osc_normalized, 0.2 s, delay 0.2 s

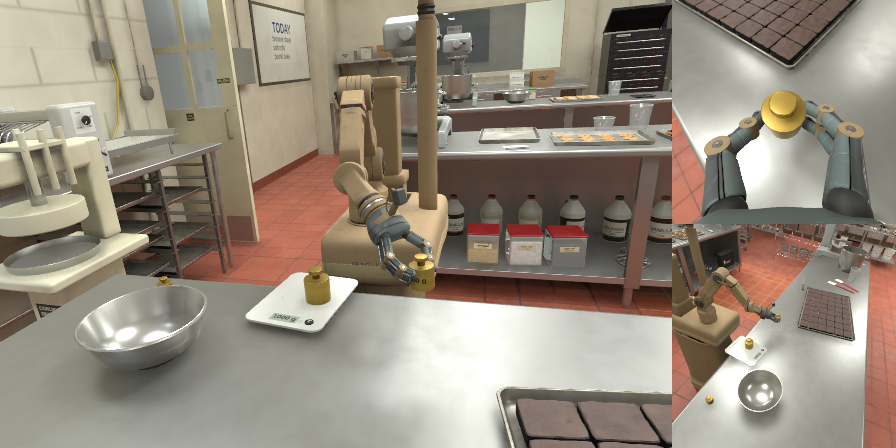R 472 188 140, 53 63 -57, 77 -64 0, 34, tips 0 -25 122, 10 24 123, -10 23 123. Camera 1150 284 464, -89 -31 -33, -30 95 -8

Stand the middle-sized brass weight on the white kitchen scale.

[-0.031, -0.294, 0.002, 0.003, 0.001, -0.071, 0.64, 0.000, 0.000, 0.000, 0.000, 0.000, 0.000, 0.000, 0.000, 0.000]
